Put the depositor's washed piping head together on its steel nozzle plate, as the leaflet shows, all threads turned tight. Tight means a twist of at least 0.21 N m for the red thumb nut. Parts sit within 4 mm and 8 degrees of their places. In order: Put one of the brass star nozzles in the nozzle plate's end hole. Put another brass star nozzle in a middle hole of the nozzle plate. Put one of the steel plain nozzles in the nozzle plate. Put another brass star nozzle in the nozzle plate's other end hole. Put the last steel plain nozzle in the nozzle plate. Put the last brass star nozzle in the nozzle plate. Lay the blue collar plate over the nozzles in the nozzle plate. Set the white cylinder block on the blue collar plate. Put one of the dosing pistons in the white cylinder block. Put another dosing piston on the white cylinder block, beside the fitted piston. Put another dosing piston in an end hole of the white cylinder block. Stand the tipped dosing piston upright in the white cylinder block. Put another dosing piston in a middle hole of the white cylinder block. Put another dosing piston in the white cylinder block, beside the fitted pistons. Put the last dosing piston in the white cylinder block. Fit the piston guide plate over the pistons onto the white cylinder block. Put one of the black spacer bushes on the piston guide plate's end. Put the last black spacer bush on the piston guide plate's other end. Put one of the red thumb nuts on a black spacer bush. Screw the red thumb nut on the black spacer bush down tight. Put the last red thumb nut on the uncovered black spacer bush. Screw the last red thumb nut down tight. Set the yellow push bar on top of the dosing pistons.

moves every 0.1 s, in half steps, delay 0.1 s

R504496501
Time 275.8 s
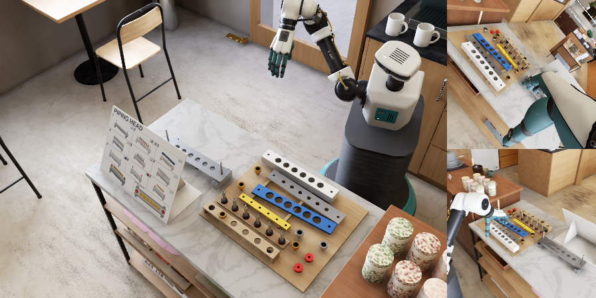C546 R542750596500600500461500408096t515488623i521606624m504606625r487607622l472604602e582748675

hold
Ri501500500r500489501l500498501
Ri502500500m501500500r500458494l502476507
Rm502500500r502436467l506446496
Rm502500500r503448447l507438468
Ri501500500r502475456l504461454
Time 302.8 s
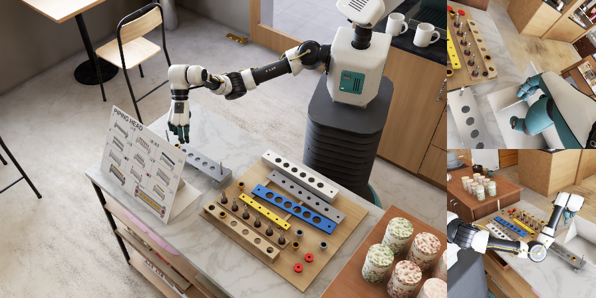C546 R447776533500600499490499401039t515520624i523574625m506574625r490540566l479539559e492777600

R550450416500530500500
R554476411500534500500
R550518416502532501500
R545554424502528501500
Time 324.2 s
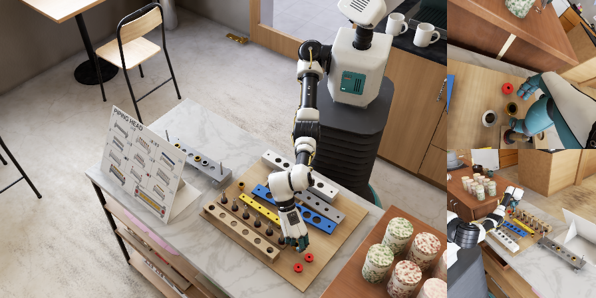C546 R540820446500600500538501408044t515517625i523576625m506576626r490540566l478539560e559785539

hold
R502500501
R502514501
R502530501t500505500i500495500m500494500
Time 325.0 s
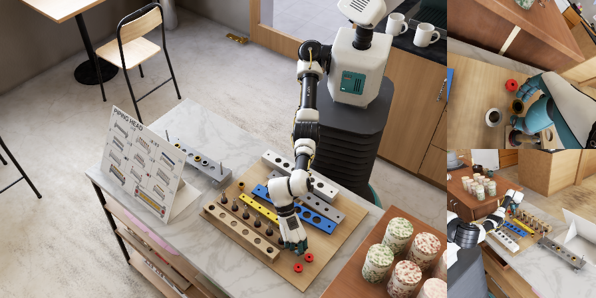C546 R540827446500600500538500407033t515522625i523571625m506570626r490540566l478539560e559787540

Rt500505500i500495500m500494500
Rt500505500i500495500m500494500
Rt500501500i500495500m500497500
Rt500502499i500499500m500498499
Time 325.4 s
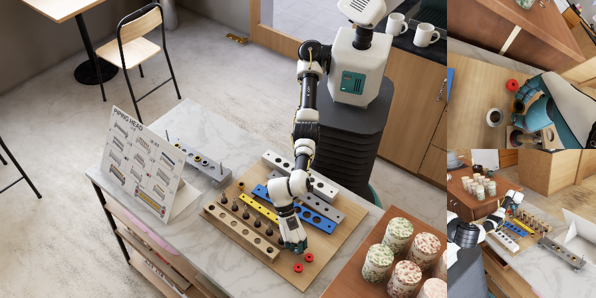C546 R540827446500600499538499407024t515526625i524566626m506564626r490540566l478539560e558787540

R502490501t500508498i500498499m500497498l501500499
R502480501t501515496i499497498m500495497r500500497l501500497
R502468501t501517496i499494498m500493497
R503460502r500500497
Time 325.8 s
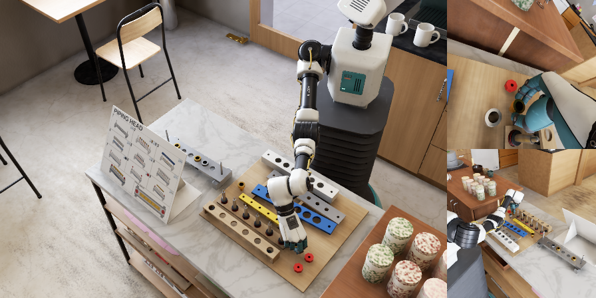C546 R540825446500600500538499407022t515527624i524566625m506564625r490540564l479539558e558787540

R503452502t501514496i499493498m500492497r500500497l501501497
R503452502
R503466502r500500497
Rr500501497l500500498
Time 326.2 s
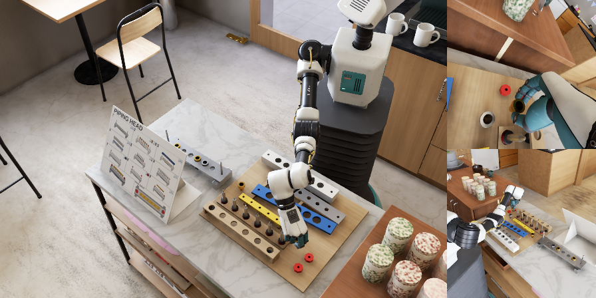C546 R540817446500600499538499407021t515528624i524566625m506563625r490540561l479540555e558785539

hold
Rr500501497l500500498
R502496501
hold
R495484511500504500500r500501499l500501499
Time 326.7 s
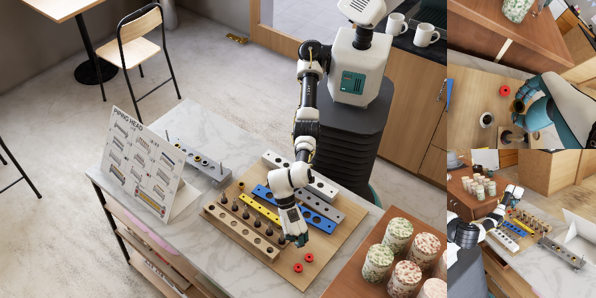C546 R540816446500600500538499407021t515528624i524566625m506563625r490541557l479540552e558784539

R481464528500510500500
R465446546500516500500
R453438560500520500500
R444444574502524501500r499501499l500501499
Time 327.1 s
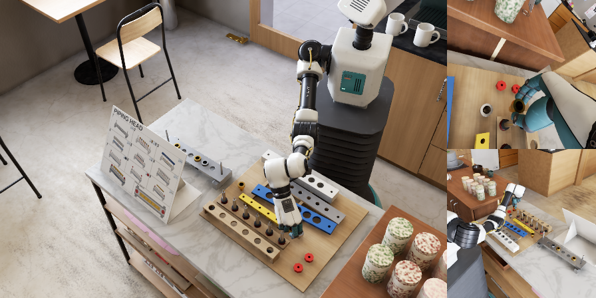C546 R534809452500600499530499405021t515528624i524565625m506563625r490542556l478541551e558788540

R437462581502528501500
R434476586500530500500
R432482589500530500500
R432482589503530499500
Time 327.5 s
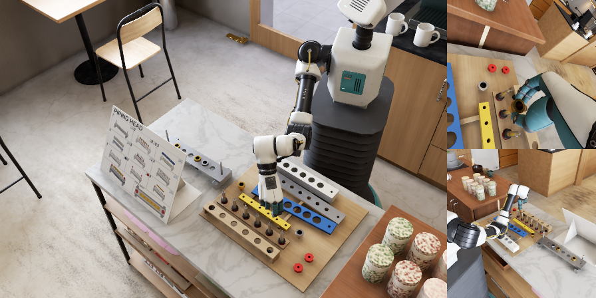C546 R521802469500600498511498401021t515528624i524565625m506563625r490543556l478542551e552797547

R430484588503530499500
R431484586500530500500
R430486588500530500500
R432486589500530500500
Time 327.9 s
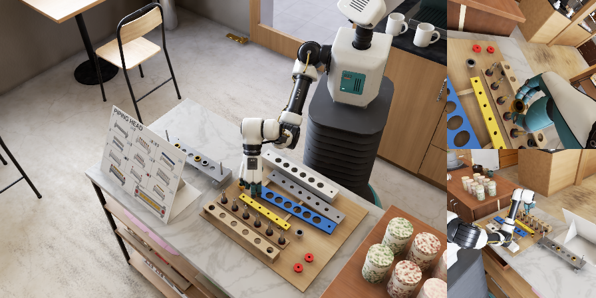C546 R506799487500600498489498401021t515528624i524565625m506563625r490543556l478542551e542804556

R433486588502530501500
R433488588502530501500
R431488586500530500500
R431488586500530500500
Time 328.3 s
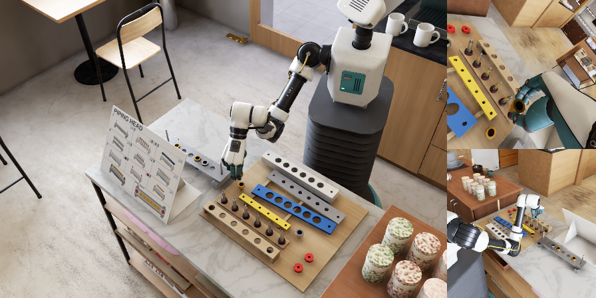C546 R491797505499600499468498405021t515528624i524565625m506563625r490543556l478542551e527808571

R430490588500530500500
R433498588500530500500
R436512583500528500500
R446534572500526500500
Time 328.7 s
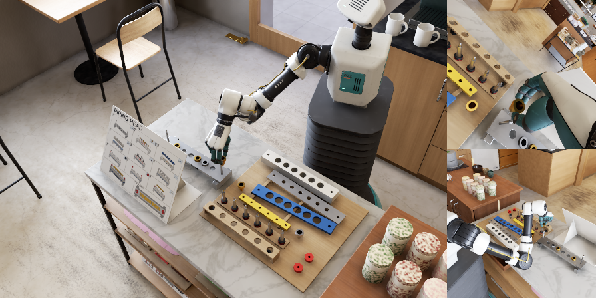C546 R476797524499600498448498415021t515528624i524565625m506563625r490543556l478542551e509805597

R456564560498522499500
R471576541498514499500
R481568526500508500500
R490544512
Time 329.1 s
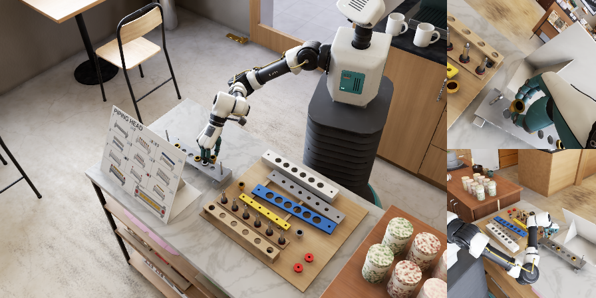C546 R468810535500600498437498423021t515528624i524565625m506563625r490543556l478542551e500794626

R498520503500502500500
R502502501
hold
hold
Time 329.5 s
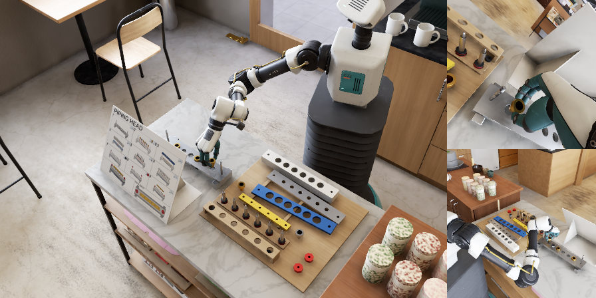C546 R466815536500600498436499424021t515528624i524565625m506563625r490543556l478542551e501794630

R503510499499500502500
R503524499
R502534501501500503500
R502534501t500511497i499495499m500495498
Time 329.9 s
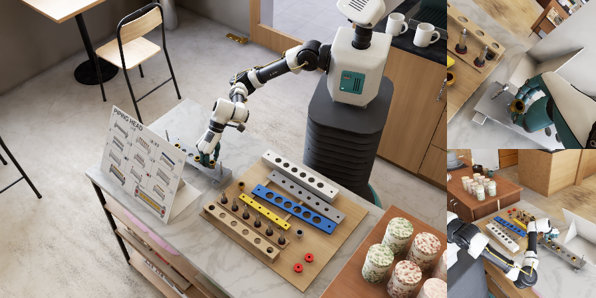C546 R466818536499600498436498423021t515528624i524565625m506563625r490543556l478542551e502796630

R503524499t500504499i500498499m500498499
R503510499t500499500i500501500m500501500
Rt500497500i500503500m500503500
Rt500495500i500505500m500505500
